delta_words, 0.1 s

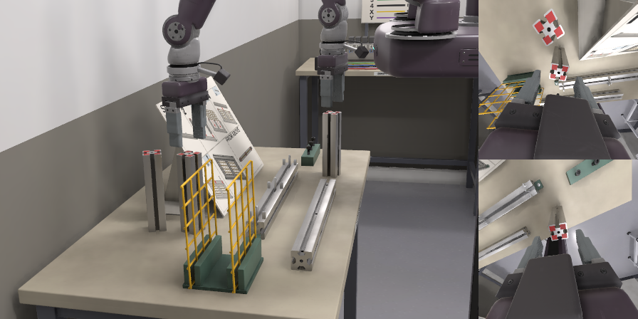R 239 324 1665, 0 100 0, 51 0 86, 68. L -119 323 1298, 0 100 0, 57 0 82, 68. Base. Camera 537, -1 28 96, 100 3 0

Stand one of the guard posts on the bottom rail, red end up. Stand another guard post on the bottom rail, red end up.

R down 10 away 1 L down 10 away 1 B500500500
